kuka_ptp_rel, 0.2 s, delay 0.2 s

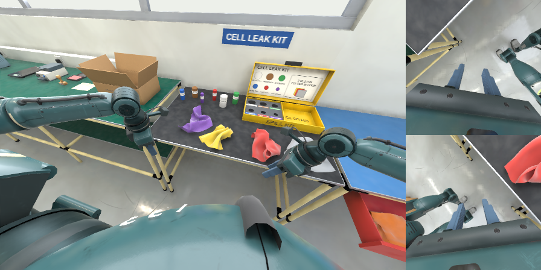R joints 76 54 -91 113 91 -60 -4, 410 -130 910, 1 43 -90, 86 -46 -21, 40. L joints 83 77 -91 129 80 -82 3, 358 302 945, 9 0 -100, -76 -64 -7, 41. Torso joints 415. Base. Head 17 46. Camera 106 24 1344, 67 21 -72, 30 -96 0

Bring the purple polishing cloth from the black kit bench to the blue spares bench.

L: PTP_REL {A1 -0.30, A2 -0.42, A3 0.71, A4 -4.16, A5 1.09, A6 2.02, A7 -6.71}
L: GRIP(38.0)
